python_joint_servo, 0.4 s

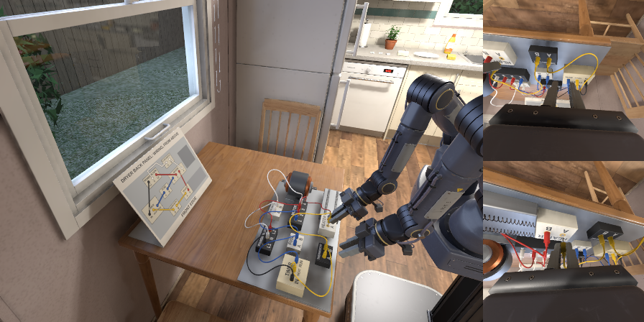R joints -50 72 -16 114 22 -32 -4, 436 86 80, 59 27 -76, -42 91 0, 10. L joints 14 33 -10 141 -5 -36 -22, 394 275 144, 60 0 -80, -1 100 0, 22. Torso joints 574. Base. Camera 496 908 837, 29 -78 -56, -93 -36 2
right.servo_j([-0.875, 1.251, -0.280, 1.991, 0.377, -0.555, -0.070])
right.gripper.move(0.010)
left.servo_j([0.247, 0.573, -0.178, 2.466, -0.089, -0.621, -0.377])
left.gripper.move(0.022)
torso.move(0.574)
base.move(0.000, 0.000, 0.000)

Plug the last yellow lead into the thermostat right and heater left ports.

right.servo_j([-0.862, 1.284, -0.272, 1.977, 0.369, -0.576, -0.063])
right.gripper.move(0.000)
